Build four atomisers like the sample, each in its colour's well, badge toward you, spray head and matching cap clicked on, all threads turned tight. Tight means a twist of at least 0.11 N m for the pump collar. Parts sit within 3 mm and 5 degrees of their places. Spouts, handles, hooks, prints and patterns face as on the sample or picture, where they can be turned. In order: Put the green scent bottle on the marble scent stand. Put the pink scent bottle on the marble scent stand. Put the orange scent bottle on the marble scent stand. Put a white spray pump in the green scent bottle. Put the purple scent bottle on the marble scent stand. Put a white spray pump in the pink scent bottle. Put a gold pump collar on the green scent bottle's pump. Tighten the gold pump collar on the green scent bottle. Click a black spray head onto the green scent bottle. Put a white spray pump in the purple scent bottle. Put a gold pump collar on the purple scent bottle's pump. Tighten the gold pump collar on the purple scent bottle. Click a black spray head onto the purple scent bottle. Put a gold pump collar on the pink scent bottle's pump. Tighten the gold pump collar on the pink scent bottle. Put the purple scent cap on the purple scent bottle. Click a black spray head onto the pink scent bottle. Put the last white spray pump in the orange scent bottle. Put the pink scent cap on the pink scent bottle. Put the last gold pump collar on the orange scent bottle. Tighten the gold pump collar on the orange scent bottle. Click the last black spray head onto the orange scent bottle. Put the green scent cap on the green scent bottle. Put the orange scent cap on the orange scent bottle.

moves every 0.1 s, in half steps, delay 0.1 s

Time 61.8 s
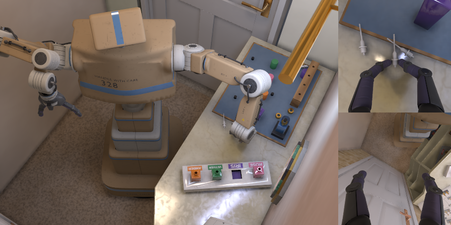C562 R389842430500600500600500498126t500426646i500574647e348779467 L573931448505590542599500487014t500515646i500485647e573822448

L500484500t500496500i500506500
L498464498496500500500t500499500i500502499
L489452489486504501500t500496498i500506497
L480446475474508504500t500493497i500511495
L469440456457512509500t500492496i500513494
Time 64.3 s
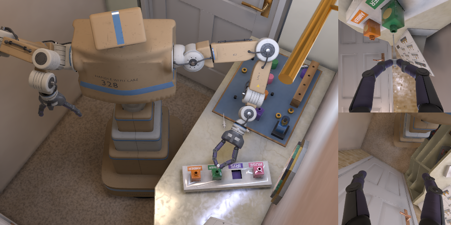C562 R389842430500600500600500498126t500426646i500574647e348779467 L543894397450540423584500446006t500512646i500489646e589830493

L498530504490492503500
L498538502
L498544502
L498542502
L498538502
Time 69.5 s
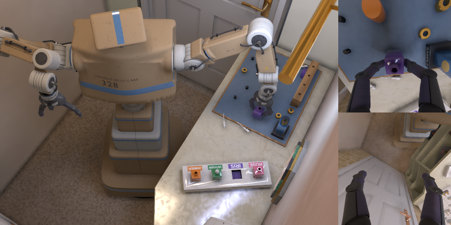C562 R389842430500600500600500498126t500426646i500574647e348779467 L596918472500600500577500437035t500526646i500474647e577798487

L501442454500514500500e466462480
L505442425500522500500e470470470
L507446405500528500500e484486475
L506448395500530500500e497500480
L507452397498528500500e502508476
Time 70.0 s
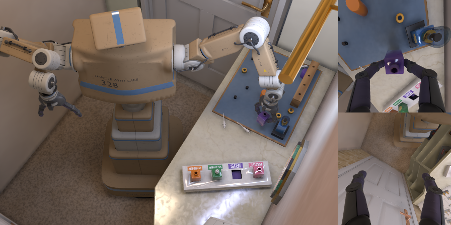C562 R389842430500600500600500498126t500426646i500574647e348779466 L597903453500600501565500424035t500526646i500474647e570791482

L502464422498520500500e502508476
L502474448498512500500
L500486474498506500500
L499496492
hold
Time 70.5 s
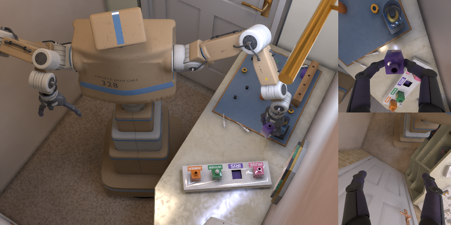C562 R389842430500600500600500498126t500426646i500574647e348778467 L598896437500600500554500416035t500526646i500474647e570792476

hold
hold
hold
L498500504
hold
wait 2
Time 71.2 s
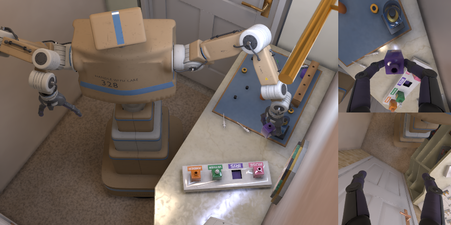C562 R389842430500600500600500498126t500426646i500574647e348778467 L599896438500600500554500416035t500526646i500474647e570792477

B499500497
B495502486
B489504472
B483505458
B478506446
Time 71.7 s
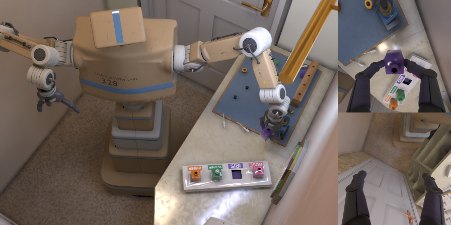C562 R386843436500600500600500492126t500426646i500574647e347778473 L596896432500600500549500413035t500526646i500474647e570792474

L498498504 B474508437
B471510429
B470510425
B471510426
B473509431
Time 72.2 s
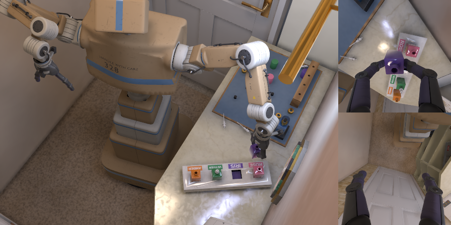C562 R378842467500600500595500468126t500426646i500574647e350778511 L581896412500600500526500403035t500526646i500474647e566792459

B475508437
B479507447
B483505458
B490503474
B495501488
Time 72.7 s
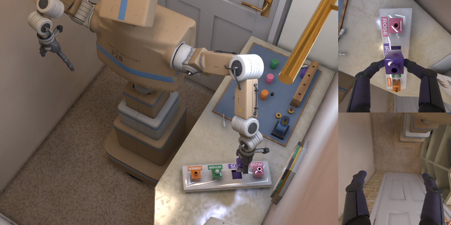C562 R378842493500600500586500450126t500426646i500574647e359779543 L565896398500600500506500400035t500526646i500474647e560792446

hold
hold
hold
hold
hold
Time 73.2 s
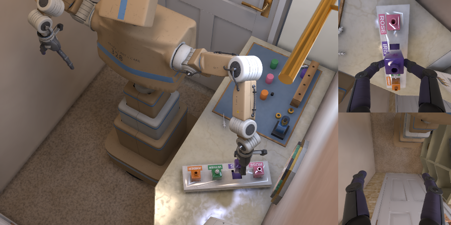C562 R378843494500600500586500449126t500426646i500574647e361778546 L564896397500600500505500400035t500526646i500474647e559792445

hold
hold
L500514502
L500534502
L500554502
L502564502
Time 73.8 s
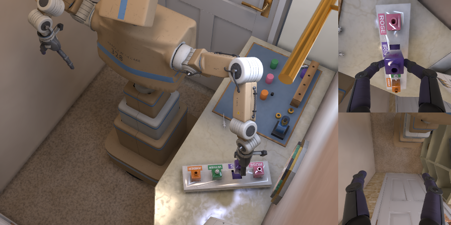C562 R378842494500600500586500449126t500426646i500574647e361778546 L564899397500600500505500400035t500526646i500474647e560794443

L502556500500502500500
L500542500
L498522502
hold
hold
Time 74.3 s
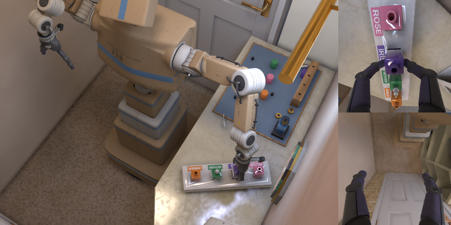C562 R378842494500600500586500449126t500426646i500574647e360779546 L565912397500600501505501400035t500526646i500474647e562803438

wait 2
L500502502500498500500
L500504504
L500506504
L500508502
L500514502
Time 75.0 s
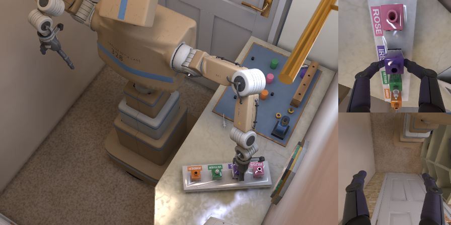C562 R378842494500600500586500449126t500426646i500574647e361778546 L565913397500600501505501400035t500526646i500474647e563803438

L500518502
L498518504
L498516504
L498514504
L500508502
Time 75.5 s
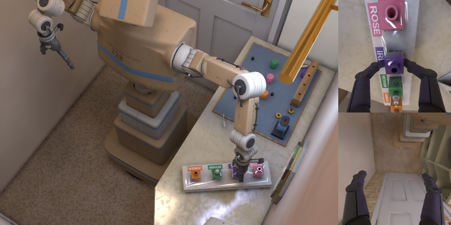C562 R378842494500600500586500449126t500426646i500574647e361778546 L565918397500600501505501400035t500526646i500474647e563806436

L500504502
hold
hold
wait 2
L498498502t500493498i500510497
L498492502t500498499i500504499
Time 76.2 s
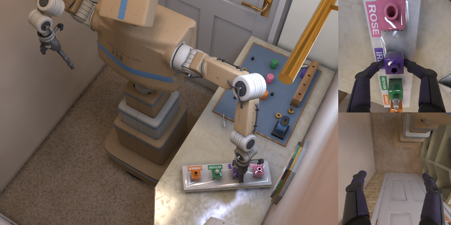C562 R378842494500600500586500449126t500426646i500574647e361778546 L565919397500600501505501400035t500526646i500474647e564807436

L500472502t500501500i500499500
L500454504t500503500i500497500
L499446508500500502500t500505500i500495500
L497448514500504504500t500507500i500493500
L497466536501518508500t500505500i500495500
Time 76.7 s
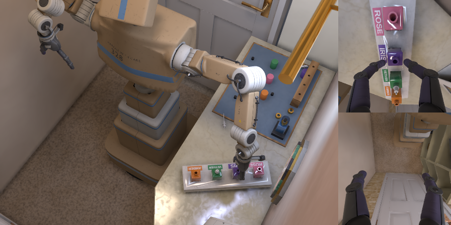C562 R378842494500600500586500449126t500426646i500574647e361778546 L565909397499600500505500400043t500530646i500470647e563801439

L494482561501534514500
L490504589506554524500
L489518603508572529500
L488526605512582533500e504502504
L487528599518584531500
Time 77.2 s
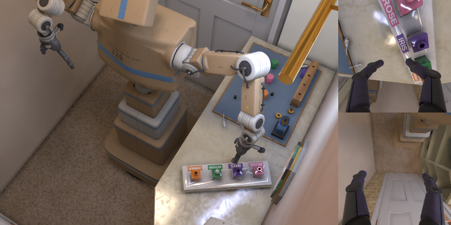C562 R378842494500600500586500449126t500426646i500574647e361778546 L562908417482598509460501408051t500534646i500467647e567796450

L487528593522582528500
L487528593526584526500
L485528595530584520500
L483530599531580514500
L485538593531572510500
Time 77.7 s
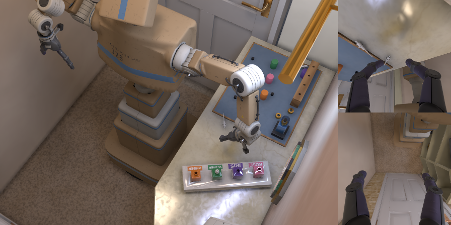C562 R378842494500600500586500449126t500426646i500574647e361778546 L558915443481586547407500463051t500534646i500467647e561801438

L488542577525558506500
L492542553516538503500
L496538528508518499500
L499524512502506500500
hold
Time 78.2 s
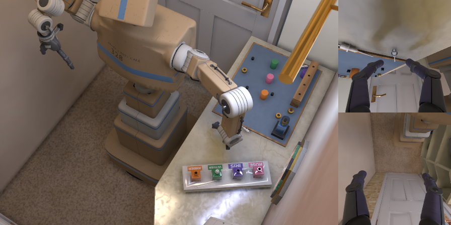C562 R378842494500600500586500449126t500426646i500574647e361778546 L556925459500576565400500500051t500534646i500467647e552814424

hold
hold
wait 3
L500502500
hold
hold
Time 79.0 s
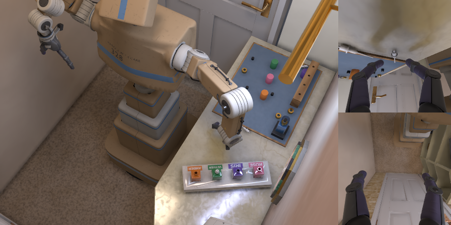C562 R378842494500600500586500449126t500426646i500574647e361778546 L556925458500577564400500500051t500534646i500467647e553815424

hold
L498508502t500495500i500505500
L498514502
L500522502i500505500
L500526504500502498500t500495500i500505500
L500524502t500495500i500505500
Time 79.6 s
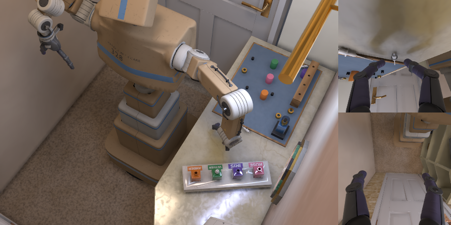C562 R378842494500600500586500449126t500426646i500574647e361778546 L556928458500576564400500500042t500529646i500471647e553817423

L500520502t500495500i500505500
Lt500495500i500505500
Lt500495500i500505500
Li500505500
L500504502t500495500i500505500
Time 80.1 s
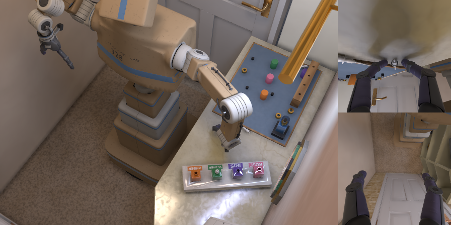C562 R378842494500600500586500449126t500426646i500574647e361778546 L556931458501576565400500501029t500523646i500477647e553821422

Lt500495500i500505500
Lt500495500i500505500
Lt500494500i500505500
Lt500494500i500505500
Lt500493500i500505500
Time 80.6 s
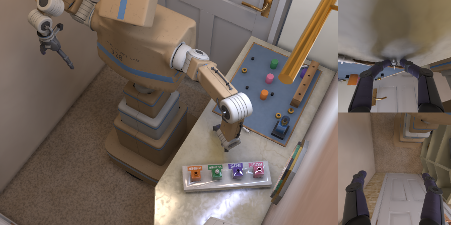C562 R378843494500600500586500449126t500426646i500574647e361778546 L556931458500576565400500501019t500519647i500484647e553821422

L502502502t500493499i500506500
L504486502t500492499i500506500
L504466500498498500500t500497499i500501499
L507454489490494501500t500496498i500507497e498438524
L512450475480488497500t500493497i500512494
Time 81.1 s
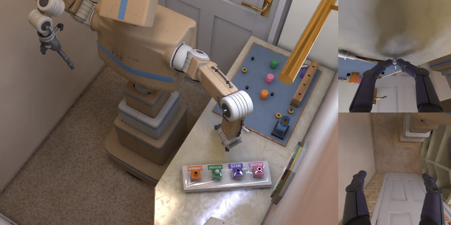C562 R378842494500600500586500449126t500426646i500574647e361778546 L556928458500577564400500500008t500513647i500488648e553817423

L525446454462476497500t500491496i500515493
L537440435445466494500
L543442427437460489500t500491496
L542444421430454481500e531420622
L540448421428452475500e544446633
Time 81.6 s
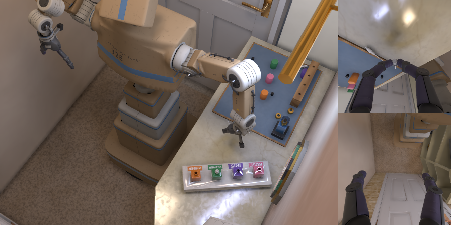C562 R378842494500600500586500449126t500426646i500574647e361779546 L564913443493595529403501476006t500512646i500489646e558793443

L539452425432454469500e549476625
L537454425435454463500e545502591
L536454423441454456500e535520534
L540450413442454450500e509524461
L539450409448458448500e476526391
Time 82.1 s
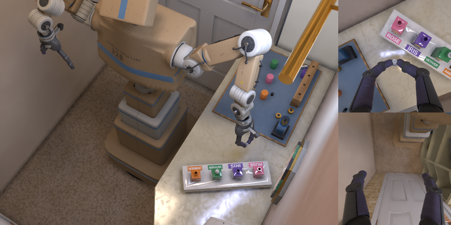C562 R378842494500600500586500449126t500426646i500574647e361778546 L575900421524593472423501436006t500512646i500489646e570789468

L534462413459466455500e446528362
L528478422467474462500
L518504451482484477500
L510522477491492489500
L506520496496496494500
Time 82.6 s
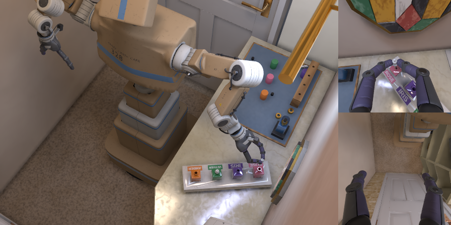C562 R378843493500600500586500449126t500426646i500574647e360778546 L585891400563565458444500417006t500512646i500489646e559797440

hold
L500502502
hold
L498502502
L498508504502500502500
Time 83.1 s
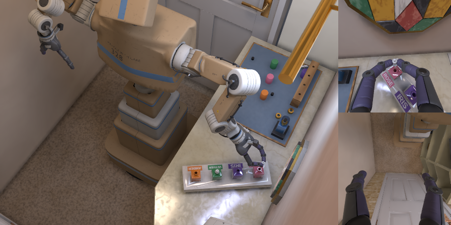C562 R378842494500600500586500449126t500426646i500574647e360778546 L586893399565563458446500416006t500512646i500489646e557800436

L498516504504498502500
L498528504
L498540502
L498542502
L500542504
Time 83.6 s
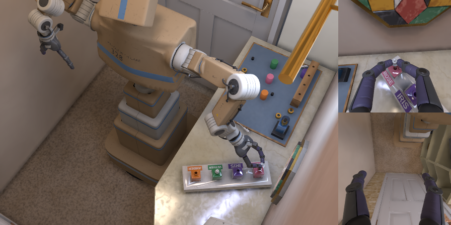C562 R378842494500600500586500449126t500426646i500574647e360778546 L586899399565564460447501415006t500512646i500489646e557804433

L500536504
L498530502
L498522502
L500518504
L500514504
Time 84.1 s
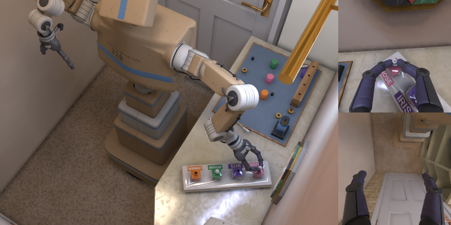C562 R378842494500600500586500449126t500426646i500574647e360778546 L586908399566564460447501415006t500512646i500489646e557813428

L498510502
hold
hold
hold
L500502502
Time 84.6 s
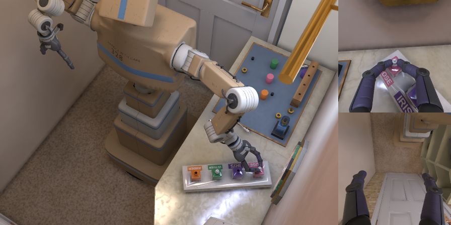C562 R378842494500600500586500449126t500426646i500574647e360778546 L585910399565564460447501415006t500512646i500489646e557815427

Lt500494498i500511496
L500498502t500498499i500504498
L498494502t500501500i500499500
L498480504t500503500i500497500
L494468506t500505500i500495500
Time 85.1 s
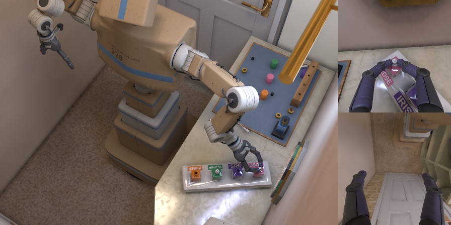C562 R378842494500600500586500449126t500426646i500574647e360778546 L585909399565564460447501415009t500514646i500488647e558814427

L475468518t500517499i500482499
L458476527500496502500t500517500i500481500e441470482
L460482525502470506500i500485500e430468481
L473482514505440510500i500493500e451470494
L486480507505414516500e474472504
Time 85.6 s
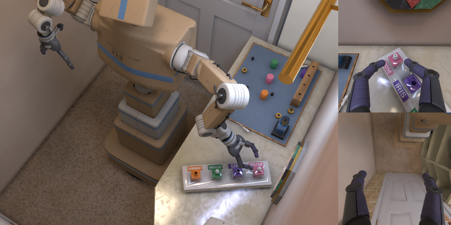C562 R378843494500600500586500449126t500426646i500574647e361779546 L578902403568566469459500409045t500531646i500470647e548807426

L496478504504396522500e486482503
L500480504498386526500e498500498
L505482508494386525500e499512492
L507484512490384523500e501520490
L509484511485386519500e505522492
